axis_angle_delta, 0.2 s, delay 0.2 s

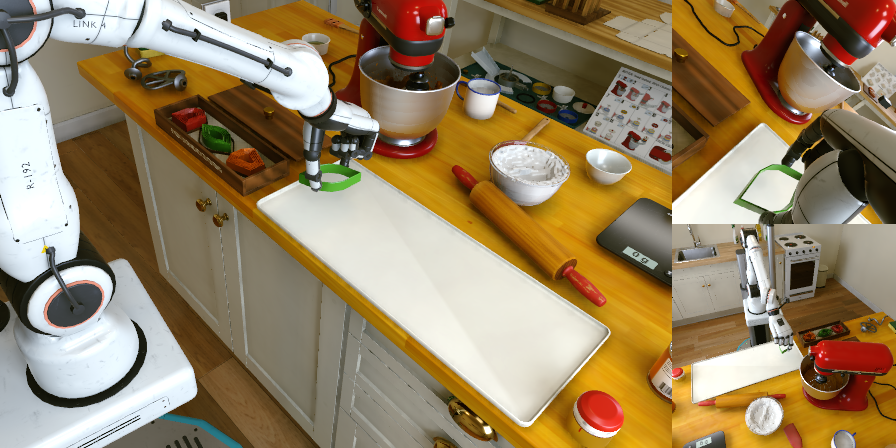R 575 96 1000, 0 -1 -100, 95 30 -1, 44, tips 22 21 176, 21 111 178, 9 63 91, -15 60 81, -31 59 74. Base. Camera 39 -600 1649, 47 58 -67, 81 -58 6

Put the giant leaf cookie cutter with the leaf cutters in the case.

position: -1.5 5.2 0.1; rotation: 0.04 -0.02 -1.00 8.5; gripper: 2.9; thumb: 0.0 0.6 0.0; index: 0.0 -0.6 0.0; middle: 0.0 -0.1 0.1; ring: 0.0 0.0 0.0; little: 0.1 0.0 0.1
base: 0.0 0.0 0.0
